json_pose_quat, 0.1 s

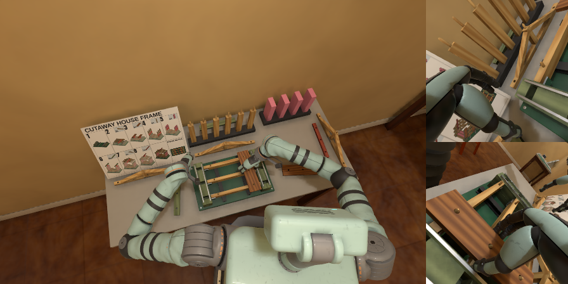R 396 80 84, -2 -2 -100, -42 91 -1, 50, tips 16 6 105, 18 69 105, 3 68 105. L 371 349 128, 0 0 -100, -100 5 0, 67, tips 12 0 105, 18 -79 105, 3 -79 105. Base. Camera 22 189 1175, 42 6 -91, 10 -99 -2
{"right": {"position": [0.396, 0.080, 0.084], "rotation": [0.010, 0.214, -0.977, 0.008], "gripper": 0.050, "thumb": [0.016, 0.006, 0.105], "index": [0.018, 0.069, 0.105], "middle": [0.003, 0.068, 0.105]}, "left": {"position": [0.371, 0.349, 0.128], "rotation": [0.000, -0.690, 0.723, 0.001], "gripper": 0.067, "thumb": [0.012, 0.000, 0.105], "index": [0.018, -0.079, 0.105], "middle": [0.003, -0.079, 0.105]}, "base": [0.000, 0.000, 0.000]}

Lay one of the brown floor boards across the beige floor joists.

{"right": {"gripper": 0.052, "thumb": [0.016, 0.004, 0.105], "index": [0.018, 0.070, 0.105]}, "left": {"thumb": [0.012, 0.001, 0.105], "index": [0.018, -0.079, 0.106]}}
